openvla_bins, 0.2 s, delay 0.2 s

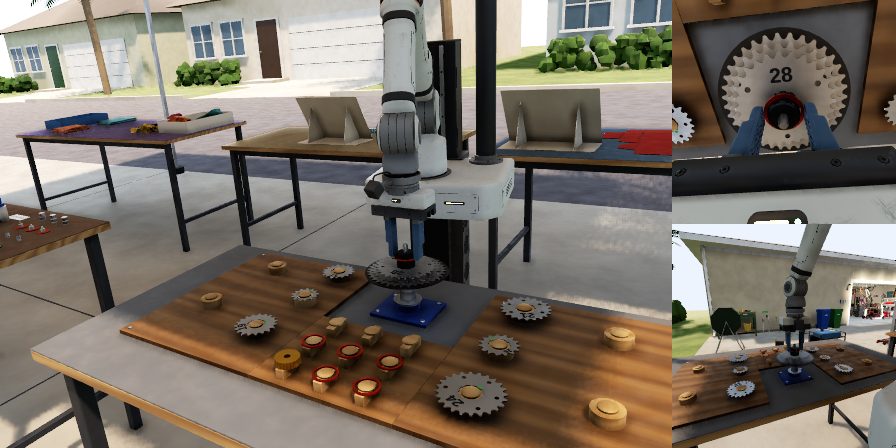R 132 51 1057, 9 95 31, -82 -11 56, 42. Base. Camera 514, -9 -94 -32

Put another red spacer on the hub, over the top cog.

128 133 129 128 128 128 73 128 128 128
